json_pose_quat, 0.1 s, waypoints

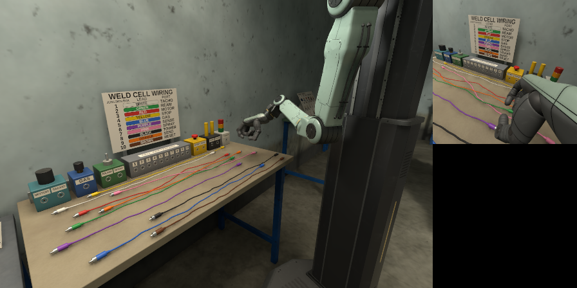R 127 -456 141, 46 13 -88, 40 -91 7, 12, tips 22 35 128, 24 78 130, 8 52 89, -14 49 80. Base. Camera 735 423 458, -42 -86 -30, -89 45 -3
{"arm": {"position": [0.127, -0.456, 0.141], "rotation": [0.017, -0.947, -0.209, -0.244], "gripper": 0.012, "thumb": [0.022, 0.035, 0.128], "index": [0.024, 0.078, 0.130], "middle": [0.008, 0.052, 0.089], "ring": [-0.014, 0.049, 0.080]}, "base": [0.000, 0.000, 0.000]}

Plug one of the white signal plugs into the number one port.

{"arm": {"position": [0.128, -0.456, 0.141], "thumb": [0.022, 0.035, 0.129], "middle": [0.008, 0.052, 0.090]}, "base": [0.052, -0.003, -0.105]}
